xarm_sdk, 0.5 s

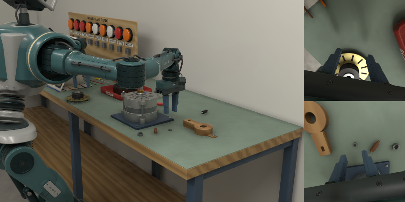R 438 -376 937, 1 0 -100, -100 -6 -1, 33. L 380 271 904, 1 -1 -100, 71 -71 1, 56. Base. Camera -467 -1500 1412, 56 77 -29, 81 -59 0
right.set_servo_cartesian([438.0, -375.6, 936.6, -179.7, -0.1, -86.7])
right.set_gripper_position(258)
left.set_servo_cartesian([380.1, 271.3, 904.4, 179.3, -0.3, 45.0])
left.set_gripper_position(431)
base.move(0.0, 0.0, 0.0)

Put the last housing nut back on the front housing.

right.set_servo_cartesian([436.8, -377.2, 888.3, -179.8, -0.6, -59.7])
left.set_servo_cartesian([380.3, 271.6, 904.1, 179.3, -0.3, 45.1])
base.move(0.2, 0.0, 0.0)
